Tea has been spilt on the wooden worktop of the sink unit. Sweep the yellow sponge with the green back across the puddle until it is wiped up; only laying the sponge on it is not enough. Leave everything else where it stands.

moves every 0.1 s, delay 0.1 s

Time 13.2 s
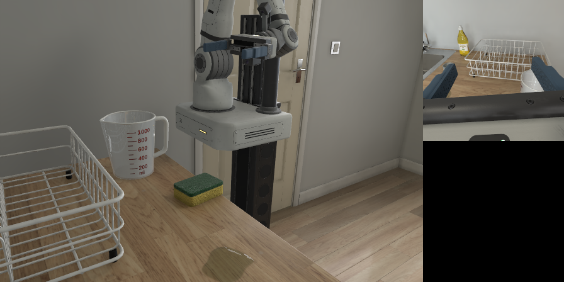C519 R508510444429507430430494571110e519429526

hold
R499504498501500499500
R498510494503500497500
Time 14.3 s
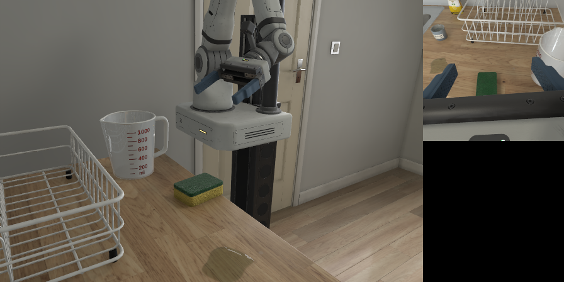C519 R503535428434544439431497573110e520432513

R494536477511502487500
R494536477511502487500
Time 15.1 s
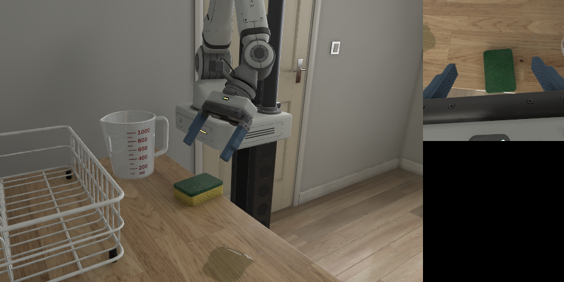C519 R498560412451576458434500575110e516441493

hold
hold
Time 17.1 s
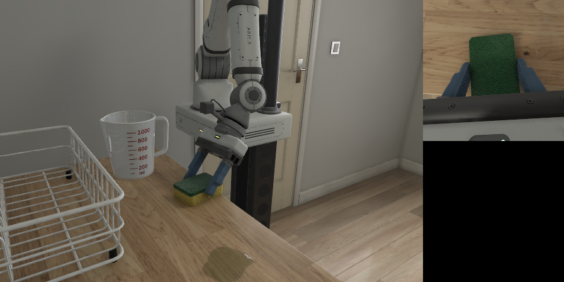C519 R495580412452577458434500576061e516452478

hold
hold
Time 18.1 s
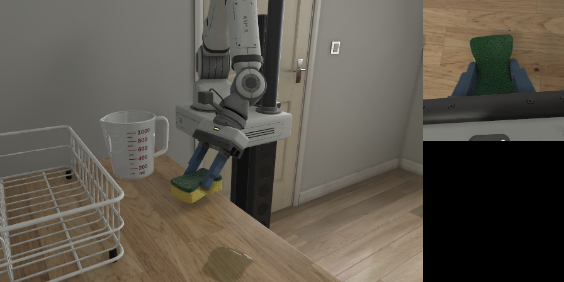C519 R494573402453577456432500573046e515450480

R498498452500494500500
R498500452499494500500
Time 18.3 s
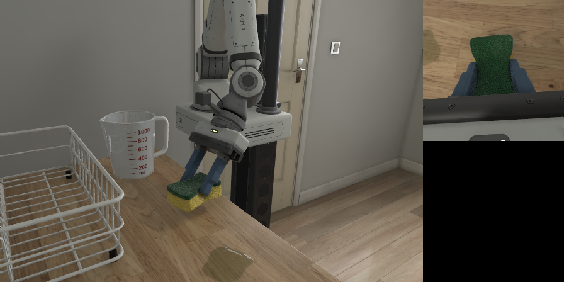C519 R493572392455577455429500570046e513453477

R498503452499494500500
R498508455500494500500
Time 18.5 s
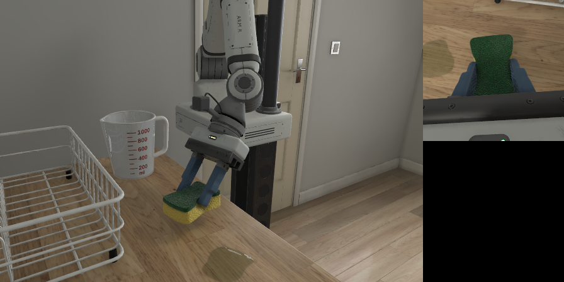C519 R493572382457577453426500567046e513457473

R499514463500496500500
R499519473499498500500
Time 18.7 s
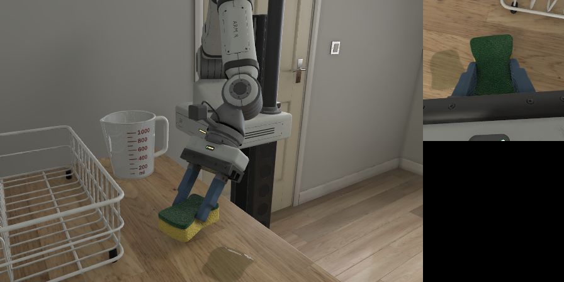C519 R492574372459577451423500564046e511462468

R499518484499499500500
R499514491
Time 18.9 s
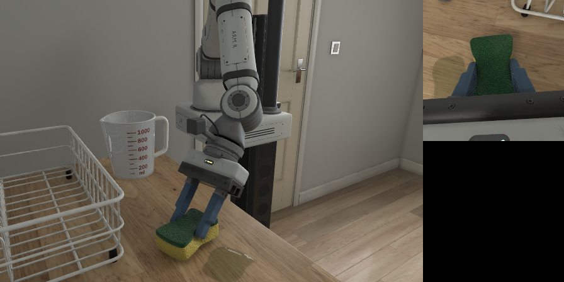C519 R492579367459577451423500563046e511468464

R500507496
hold
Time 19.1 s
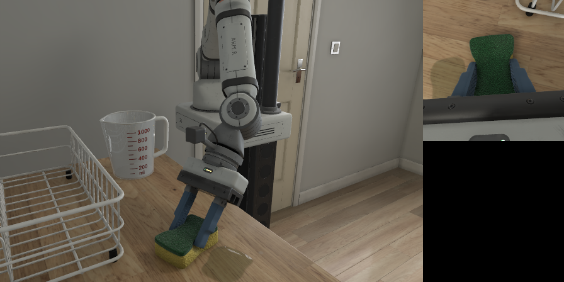C519 R492581366459577450423500563046e511471461

hold
hold
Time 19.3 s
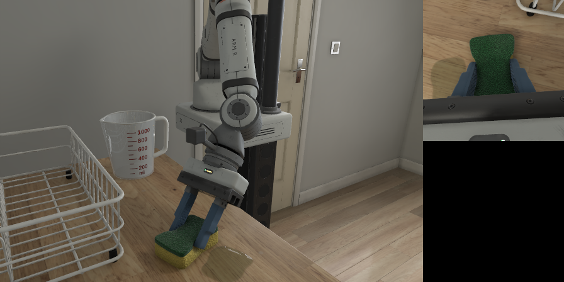C519 R492581366459577450423500563046e511471461

R507502494
R515503487
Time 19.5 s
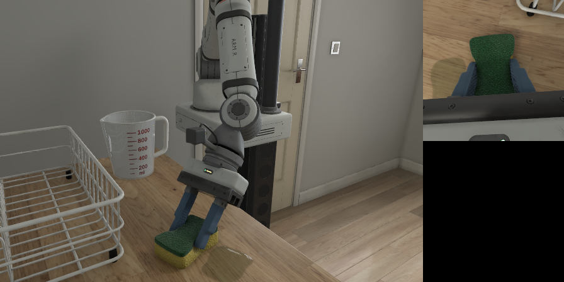C519 R492581365459577450423500563046e511471461

R524503481
R530502477
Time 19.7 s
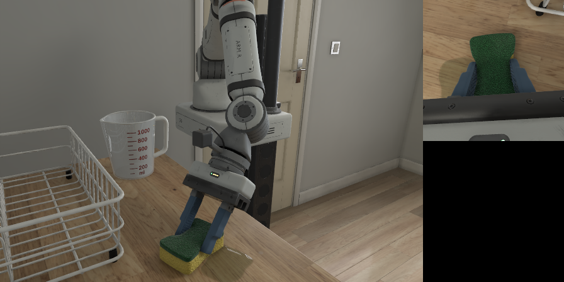C519 R496581362459577450423500563046e513473460

R532502476
R531502477
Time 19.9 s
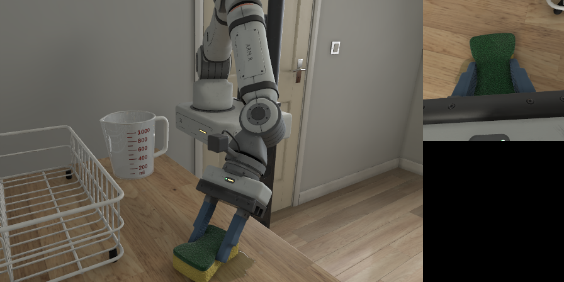C519 R502581357459577450423500563046e516477458

R527502479
R524502483
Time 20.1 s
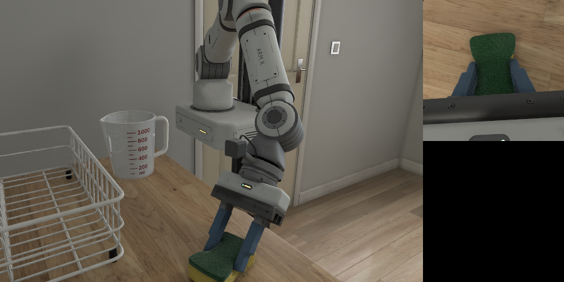C519 R508581352459577450423500563046e519481456

R520502491
R518502500
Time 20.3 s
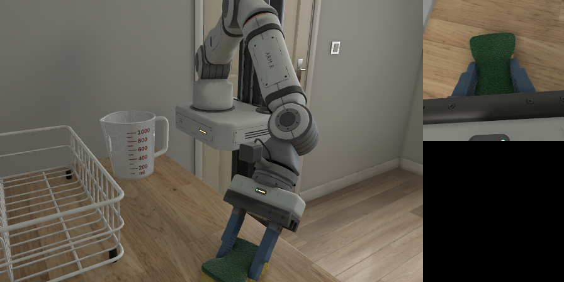C519 R512581348459577450423500563046e522485455

R512501508
R504502514
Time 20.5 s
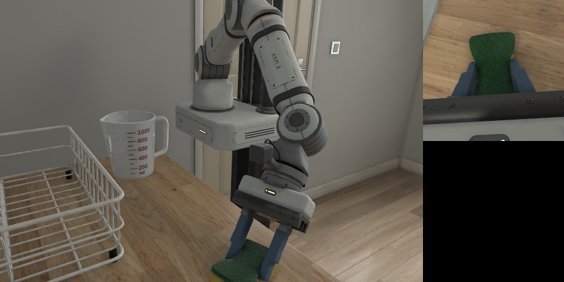C519 R516581349459577450423500563046e524486455

R493502517
R483502519
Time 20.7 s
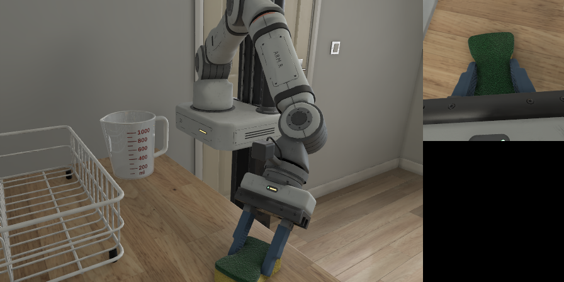C519 R516581352459576450422500563046e524484456

R475502521
R471502523
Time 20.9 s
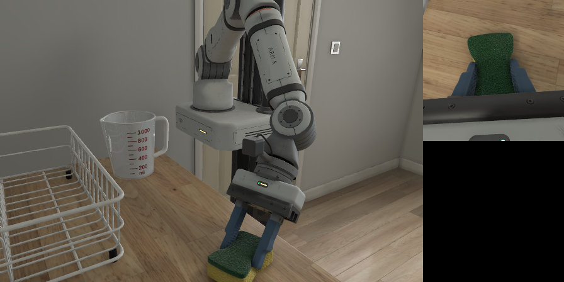C519 R512581356460576450422501563046e523481457

R469502525501500500500
R467501527
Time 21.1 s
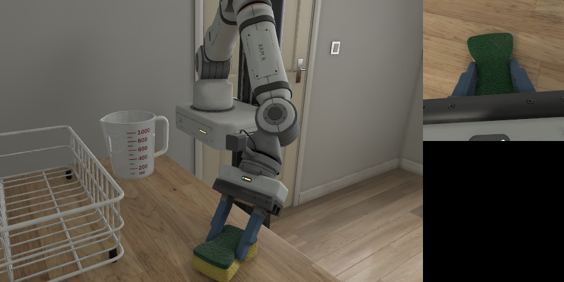C519 R506581360460576449422501563046e520476459

R469494525
R473487522
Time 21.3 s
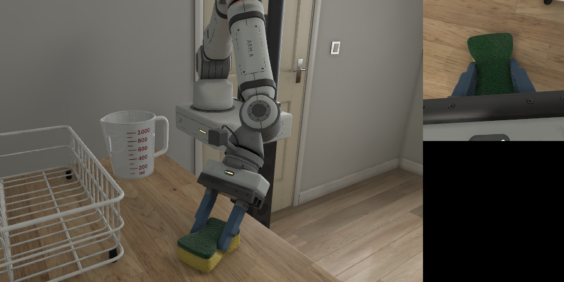C519 R499581366460577450422501563046e516472461

R480483516
R488484511
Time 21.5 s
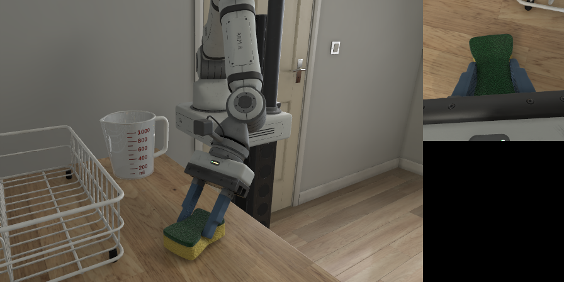C519 R494578370460577450422500563046e513467464

R494490505
hold
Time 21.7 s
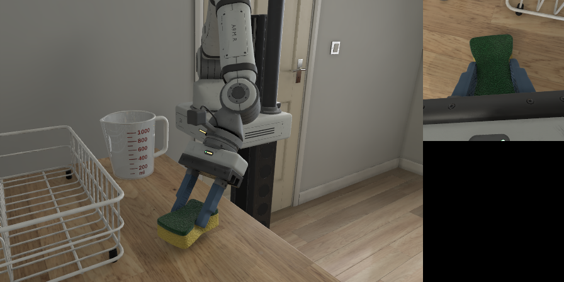C519 R492574372460577450422500563046e511464466

hold
hold
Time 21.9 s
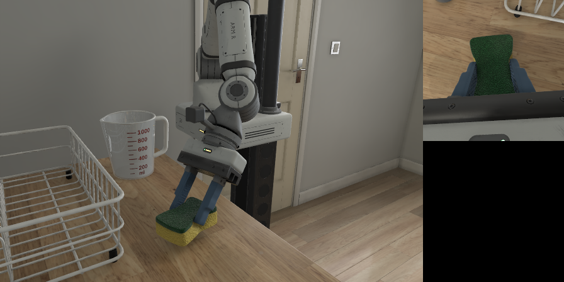C519 R491574372460577450422500563046e511463467

R501499511500501500500
R501498522500503500500
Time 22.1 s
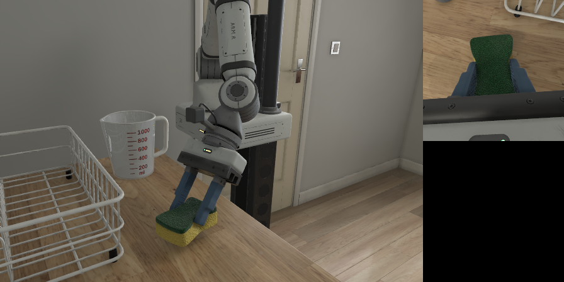C519 R491574372460577450422500563046e511463467

R500497535500505500500
R500497545500506500500
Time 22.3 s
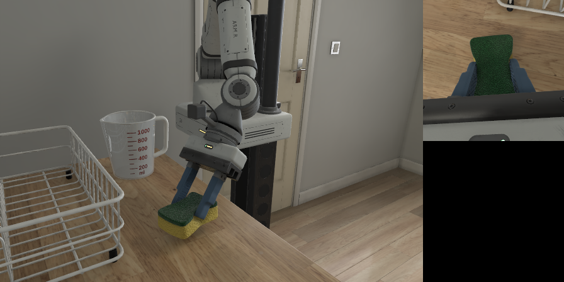C519 R492574378458577451424500565046e511461469

R501496552500507500500
R501498554500508500500
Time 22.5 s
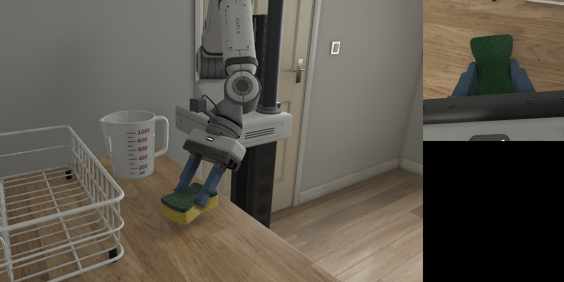C519 R492573389456577453427500569046e512457473

R500507549500507500500
R500516540501505500500
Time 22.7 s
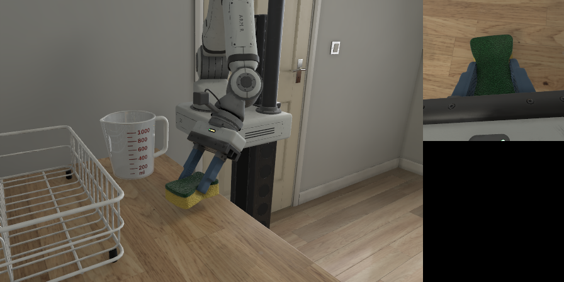C519 R492573400454577455431501573046e513452478

R500519527501503500500
R500516516
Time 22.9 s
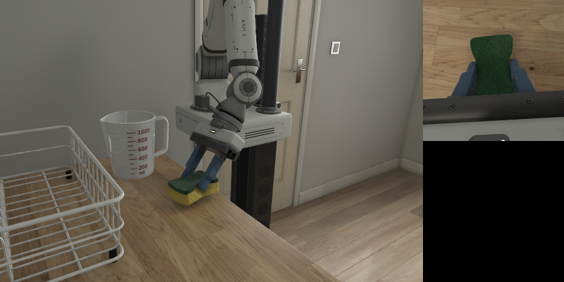C519 R493577408453577457433500575046e514451479

R500510507500501500500
hold
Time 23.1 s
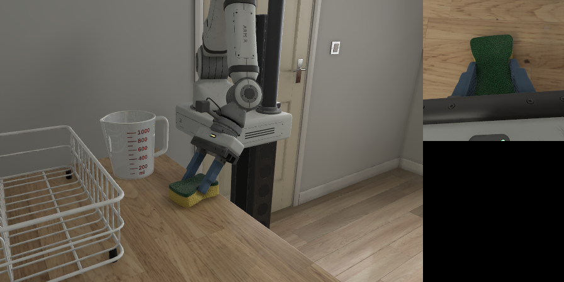C519 R493580411452577457434500575046e515452478

hold
hold
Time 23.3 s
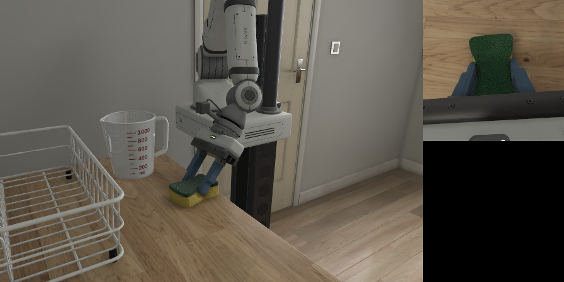C519 R493580411452577458434501575046e515452478

R500500500500500500540
R500500501500500500540
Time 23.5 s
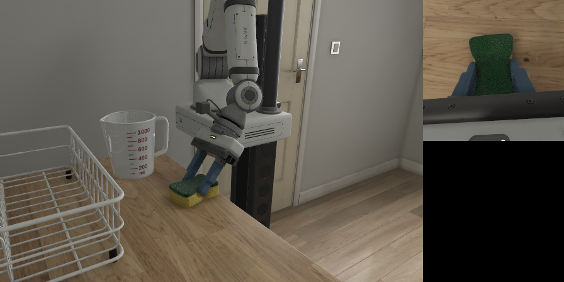C519 R493580411452577458434501575046e515452477

R500500501501500500540
R500500500500500500535
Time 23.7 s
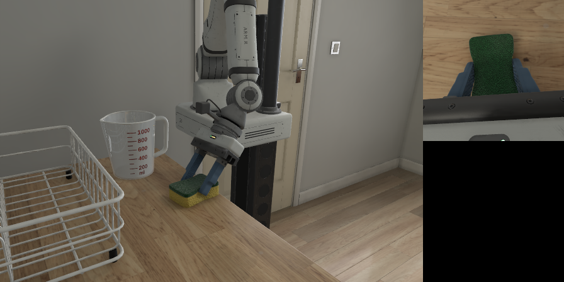C519 R493580411452577458434500575058e515452478

R500500499500500500500
hold
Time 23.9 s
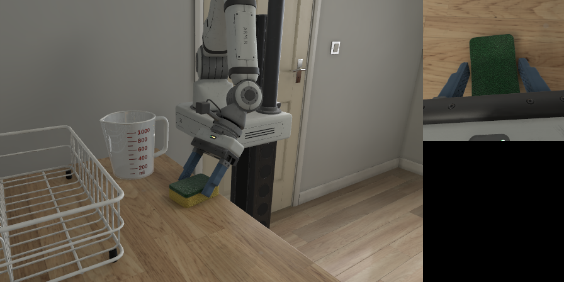C519 R493580411452577458434500575076e515452478

hold
hold
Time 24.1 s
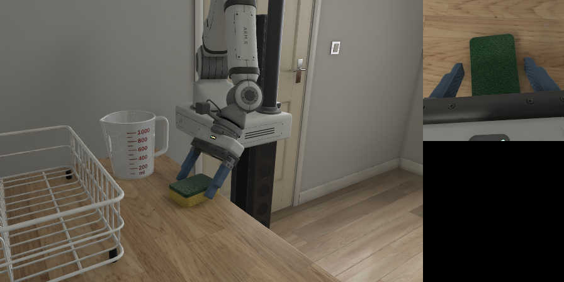C519 R493580411452577458434500575088e515453477

R501495502500500500522
R504487504
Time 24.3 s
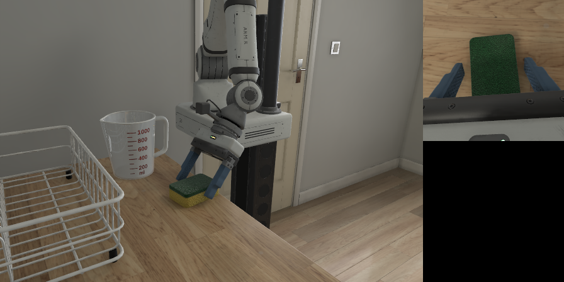C519 R493580411452577458434500575093e515453477

R508477507
R513467511
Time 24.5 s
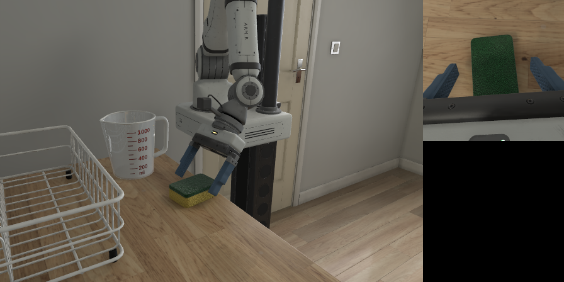C519 R494577412452577458434500575110e515451479

R517461516
R521459520
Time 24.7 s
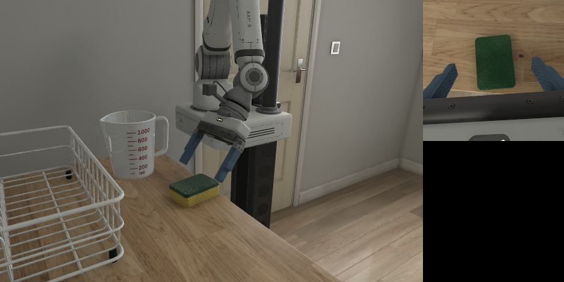C519 R497569414452577458434500575110e516446485

R523461521
R523464520
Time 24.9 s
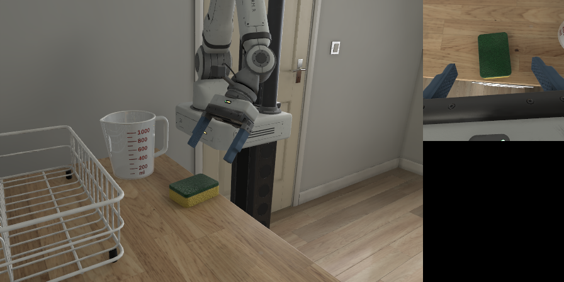C519 R502560419452577458434500575110e517441494

R518470517
R513478512
